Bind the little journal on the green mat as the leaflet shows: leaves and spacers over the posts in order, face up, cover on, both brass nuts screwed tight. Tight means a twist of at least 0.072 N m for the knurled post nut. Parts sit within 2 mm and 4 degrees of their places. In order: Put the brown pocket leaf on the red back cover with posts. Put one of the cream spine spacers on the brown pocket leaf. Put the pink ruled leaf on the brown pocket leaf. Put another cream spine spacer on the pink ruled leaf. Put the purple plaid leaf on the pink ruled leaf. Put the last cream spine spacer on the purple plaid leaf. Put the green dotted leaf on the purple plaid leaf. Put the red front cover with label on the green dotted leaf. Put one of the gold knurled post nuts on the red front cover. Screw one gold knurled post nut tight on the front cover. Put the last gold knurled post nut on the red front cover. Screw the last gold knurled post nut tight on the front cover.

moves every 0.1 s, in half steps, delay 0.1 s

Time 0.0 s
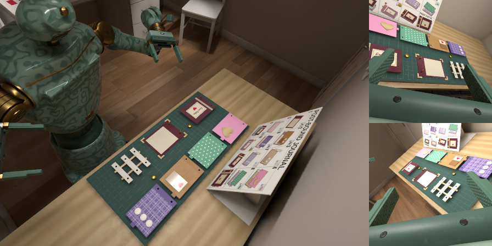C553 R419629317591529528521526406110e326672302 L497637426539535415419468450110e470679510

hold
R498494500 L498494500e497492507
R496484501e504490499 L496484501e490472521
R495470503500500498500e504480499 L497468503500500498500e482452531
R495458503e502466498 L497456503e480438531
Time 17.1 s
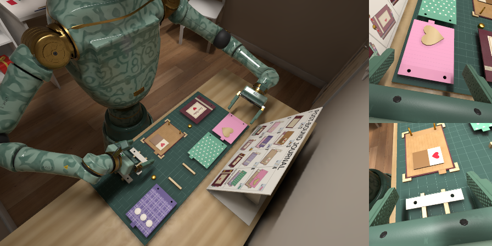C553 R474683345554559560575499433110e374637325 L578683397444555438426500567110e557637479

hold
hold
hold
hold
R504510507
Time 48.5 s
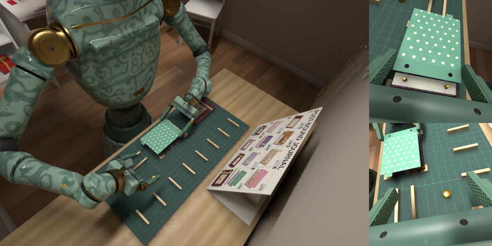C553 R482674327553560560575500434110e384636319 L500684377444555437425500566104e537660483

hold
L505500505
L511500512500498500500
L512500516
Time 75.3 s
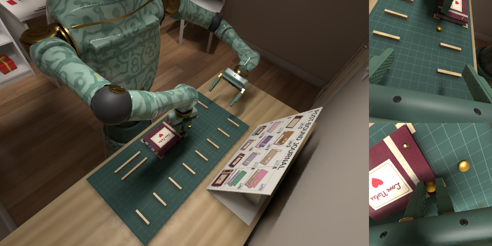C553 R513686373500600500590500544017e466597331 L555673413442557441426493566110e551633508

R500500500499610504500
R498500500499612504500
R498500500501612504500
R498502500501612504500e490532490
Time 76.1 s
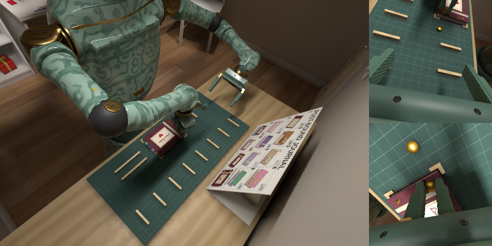C553 R513687373500600500540500408017e463606328 L555673413442557441426493566110e551633508

R498502502501612504500
R498502502503612503500
R498502502503612503500
R498502502501612504500
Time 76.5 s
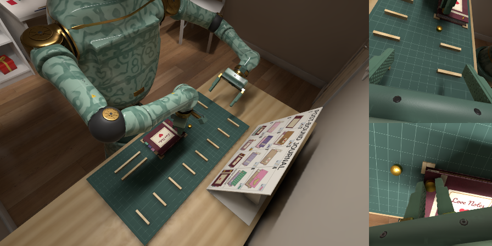C553 R513687373500600500460500408017e461612328 L555673413442557441426493566110e551633508

R498502502501612504500
R499502504500612502500
R499502504500612502500
R500504502503612503500
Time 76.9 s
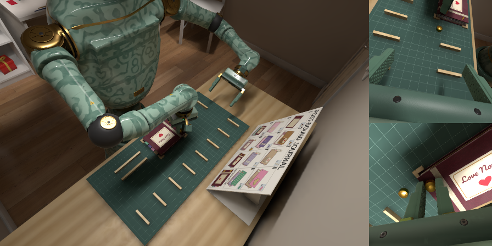C553 R513687373500600499406500466017e459618327 L555673413442557441426493566110e551633508

R500504502503612503500
R500504502503612503500
R502504502500612502500 L500500500
R502504502500610502500
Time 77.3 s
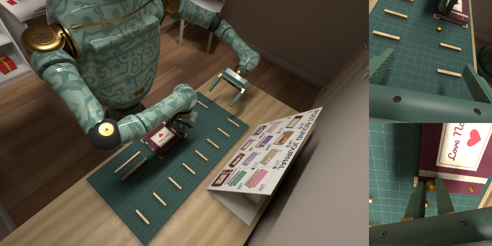C553 R512687374500600500411500546017e457626328 L555673413442557441426493566110e551633508

R502504502502600502500
R502504502502582502500
R502504502502548500500
R504504501500516500511
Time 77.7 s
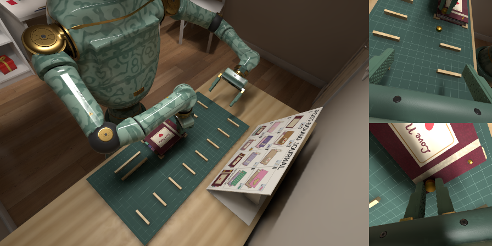C553 R512687374499600500458500591017e455632330 L555673413442557441426493566110e551633508

hold
hold
hold
hold
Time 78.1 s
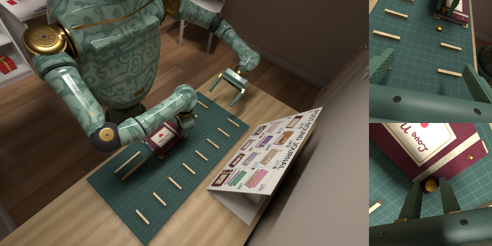C553 R513688374499600500460500592028e455633331 L555673413442557441426493566110e551633508

hold
hold
R498498500500468498500
R498498500500434498500
R498498500500408498500
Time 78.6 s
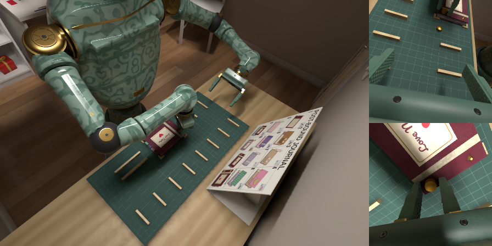C553 R513688374500600500453500588028e455632330 L555673413442557441426493566110e551633508

R500500500500394498500
R500498500499388496500
R498498502499388496500
R498498500500388498500
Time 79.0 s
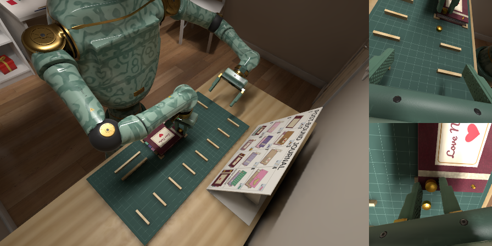C553 R513688374500600500406500534028e457625328 L555673413442557441426493566110e551633508

R498498500500386498500
R498498500499386496500
R498498502499388496500
R500498500499388496500
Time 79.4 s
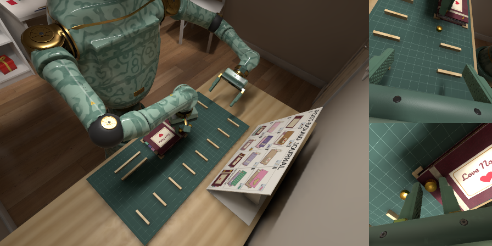C553 R513688374500600500411500454028e460618328 L555673413442557441426493566110e551633508

R500498500500388498500
R498498500500386498500
R498498500501386496500
R500498500501388496500
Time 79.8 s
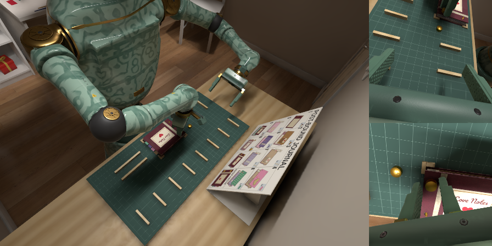C553 R513687374499600499473499404028e462611328 L555673413442557441426493566110e551633508

R500498500499386496500
R498498500500386498500
R498498502500388498500
R500498500501388496500
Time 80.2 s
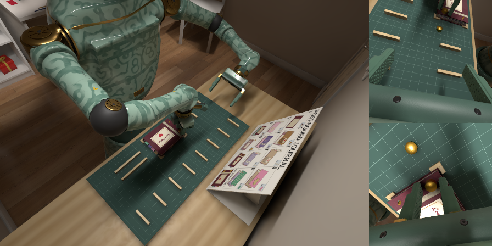C553 R513687373500600500553500415028e464605329 L555673413442557441426493566110e551633508

R500500500501388496500
R498498500499386496500
R498498500499386496500
R500498500500386498500
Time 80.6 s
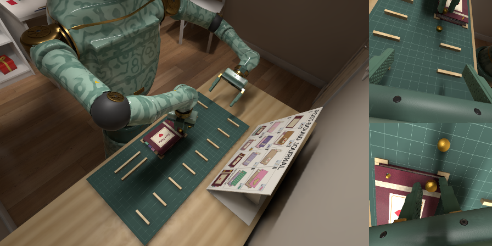C553 R513687373500600500598500481028e465600330 L555673413442557441426493566110e551633508

R500498500500390498500
R498498500500402498500
R498498500502418498500
R500498500502452498500
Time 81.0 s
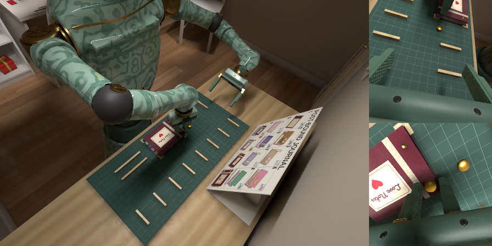C553 R513687373500600500583500556028e467596332 L555673413442557441426493566110e551633508

R500500500500482500472
hold
hold
hold
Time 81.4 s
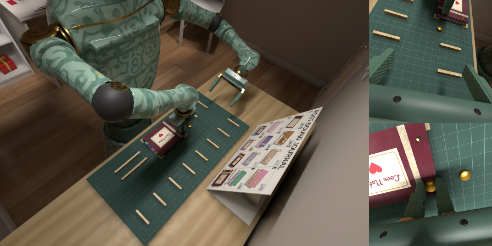C553 R513687373500600500568500573017e467595332 L555673413442557441426493566110e551633508

R500500500500506500500
R500500500500532500500
R500500500500564502500
R498500500500590502500e494520493
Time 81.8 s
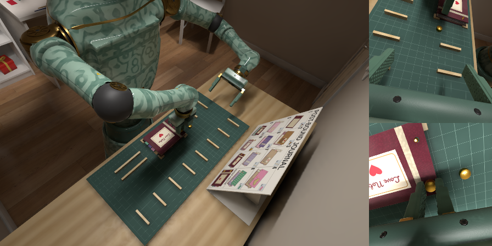C553 R513687373500600500575500566017e467596332 L555673413442557441426493566110e551633508

R498500500498604502500
R498500500501610504500
R498500502501612504500
R498500500501612504500
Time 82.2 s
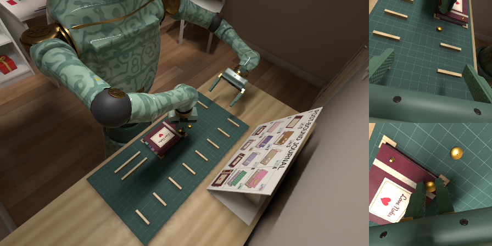C553 R513687373500600500600500501017e466599330 L555673413442557441426493566110e551633508

R498500500501612504500
R498502500501612504500
R500502502499612504500
R498502502501612504500
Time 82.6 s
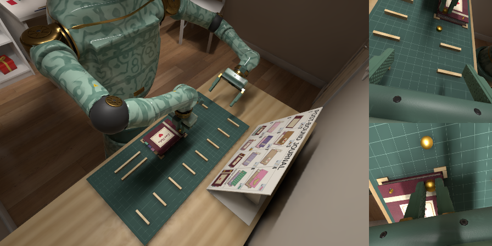C553 R513687373500600500569500427017e464604329 L555673413442557441426493566110e551633508

R498502502501612504500
R498502502503612503500
R498502502503612503500
R498502502501612504500e489540498
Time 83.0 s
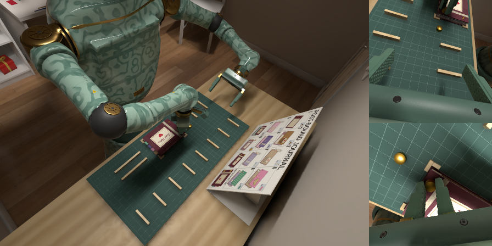C553 R513687373500600499494499400017e462609328 L555673413442557441426493566110e551633508

R498502502501612504500
R499502504503614503500
R501502504502612502500
R501502504501612504500
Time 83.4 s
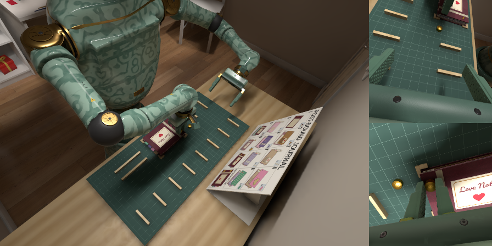C553 R512687373500600500423500436017e460617327 L555673413442557441426493566110e551633508

R501504504501612504500
R500504502502612502500
R500504502502612502500
R500504502503612503500
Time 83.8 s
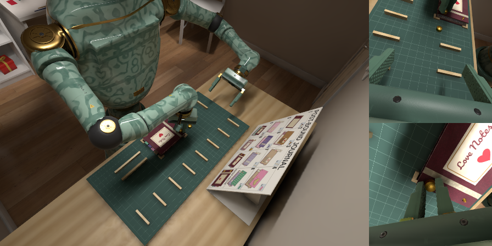C553 R512687374500600499401500512017e458623328 L555673413442557441426493566110e551633508

R502504502501610504500
R502504502500598502500
R502504502502582500500
R502504502502548500500
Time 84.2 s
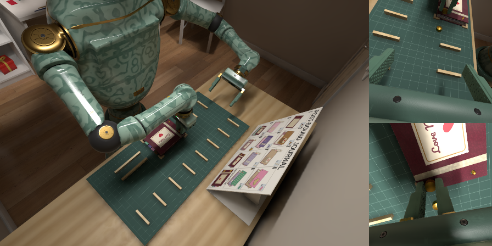C553 R512687374499600499438500578017e456630330 L555673413442557441426493566110e551633508

R502504502502518500511
hold
hold
hold
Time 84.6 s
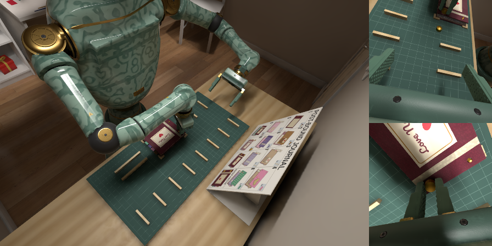C553 R512688374500600500457500590017e455633330 L555673413442557441426493566110e551633508

hold
hold
R502502502500498500500
hold
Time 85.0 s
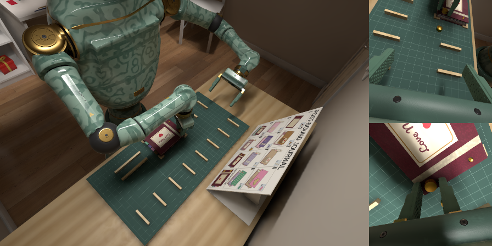C553 R512688374500600500457500590028e455633331 L555673413442557441426493566110e551633508

hold
hold
hold
R498498500500468498500
R498498500500434498500
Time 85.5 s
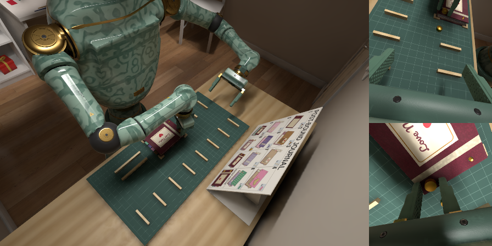C553 R513688374500600500454500589028e455633331 L555673413442557441426493566110e551633508

R500498500500408498500
R500498500500394498500
R498498502499388496500
R498500502499388496500
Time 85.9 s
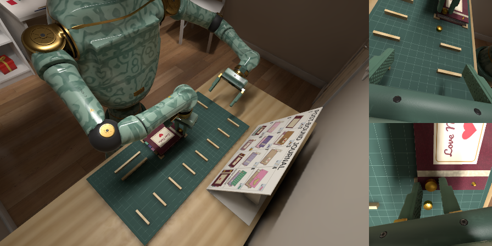C553 R513688374500600500408500540028e457627329 L555673413442557441426493566110e551633508

R498500500500388498500
R498498500500388498500
R498498500499388496500
R500498500499388496500
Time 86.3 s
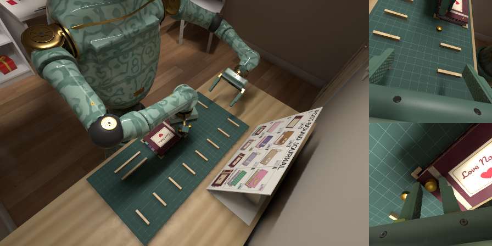C553 R513688374499600500408500460028e459620328 L555673413442557441426493566110e551633508

R500498500499388496500
R500498500499388496500
R498498500500388498500
R498498500500388498500
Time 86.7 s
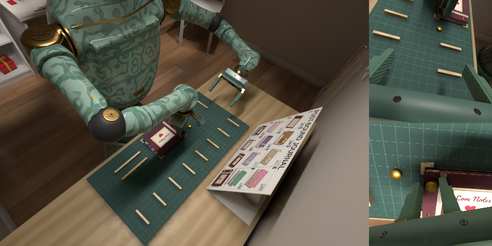C553 R513688374500600500466500406028e461613328 L555673413442557441426493566110e551633508

R498498500501388496500
R498498502501388496500
R498498500500388498500
R500498500500388498500
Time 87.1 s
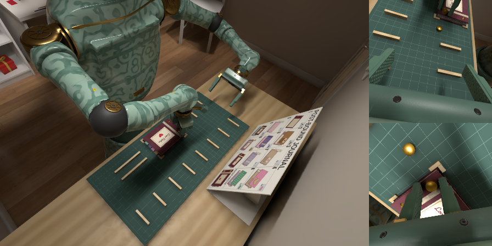C553 R513687374500600500546500411028e463607328 L555673413442557441426493566110e551633508

R500498500501388496500
R500498500501388496500
R500498500499388496500
R498498500499388496500
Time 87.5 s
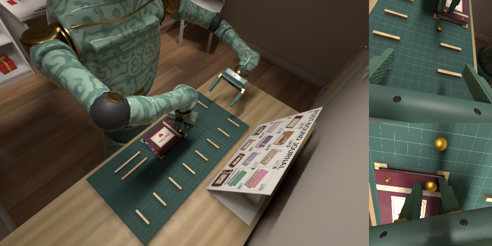C553 R513687373500600500596500472028e465601330 L555673413442557441426493566110e551633508

R498498500500388498500
R500498500500390498500
R500500500502400498500
R498500500502418498500
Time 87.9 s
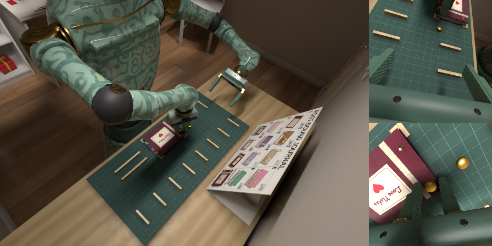C553 R513687373500600500587500550028e467597332 L555673413442557441426493566110e551633508

R500498498500452498500
R500498500500482500472
R498500500500498500500
R498500500
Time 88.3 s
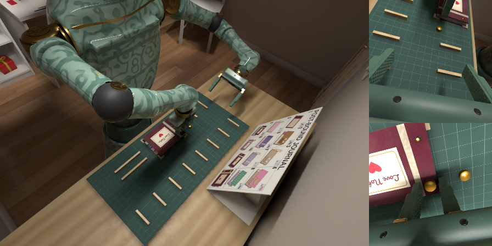C553 R513687373500600500568500574017e467595332 L555673413442557441426493566110e551633508

hold
R498500500500506500500
R498500502500534502500
R498500502500566502500
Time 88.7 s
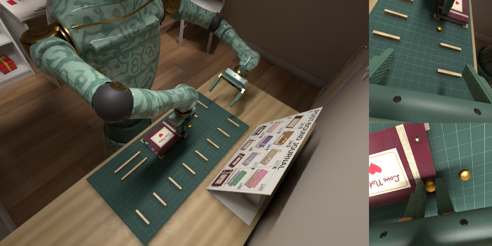C553 R513687373500600500571500571017e467595332 L555673413442557441426493566110e551633508

R498500502500594502500
R498500502501610504500
R498500502501616504500
R500500502501616504500
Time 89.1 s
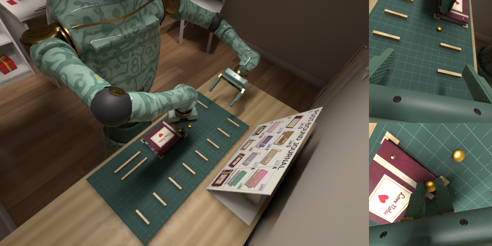C553 R513687373500600500600500508017e466598331 L555673413442557441426493566110e551633508

R498502502501616504500
R498502502501618504500e490532492
R498502502501618504500
R498502502503616503500
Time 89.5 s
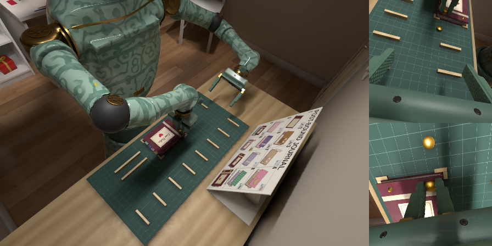C553 R513687373500600499571499430017e465603329 L555673413442557441426493566110e551633508

R498502502503616503500
R498502502501618504500
R498502502501618504500
R498502502503618503500
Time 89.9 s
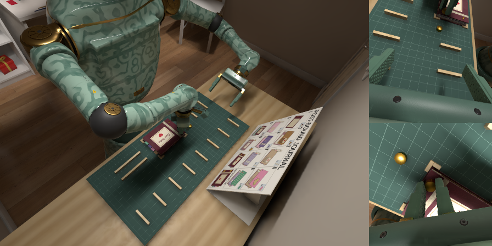C553 R513687373500600499494499400017e463609328 L555673413442557441426493566110e551633508

R498502502503618503500
R498502502503618503500
R499502504501618504500
R499504504501614504500
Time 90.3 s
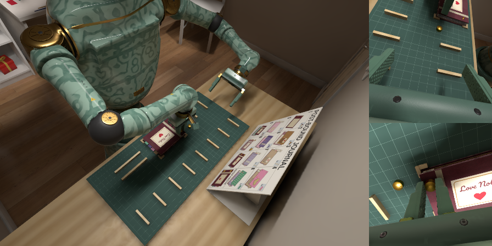C553 R513687374500600500421500439017e460615328 L555673413442557441426493566110e551633508

R501504504502602502500
R501504504502586502500
R500502502502552502500
hold
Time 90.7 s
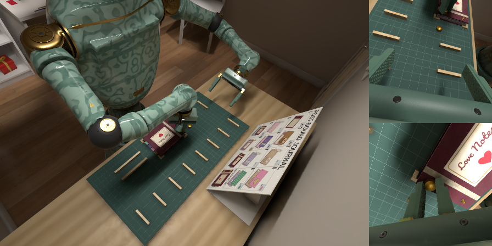C553 R512688374500600500400500502017e458621328 L555673413442557441426493566110e551633508

hold
R500502500500500500500
R500502500500504500500
R500502500500522500500
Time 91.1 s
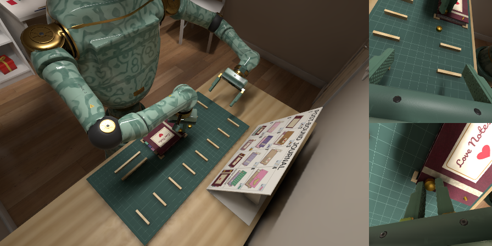C553 R512688374500600500400500507017e458622328 L555673413442557441426493566110e551633508

R500502500500540500500
R500502500500550502500
R500502500500550502500
R500502500500534500500
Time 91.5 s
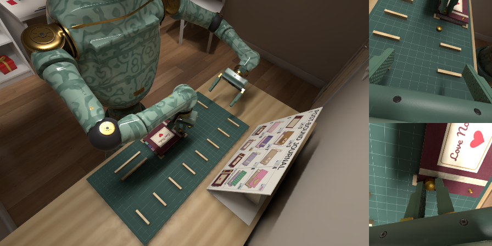C553 R512688374500600500406500534017e457624328 L555673413442557441426493566110e551633508

hold
hold
hold
R500502500498500500511
hold
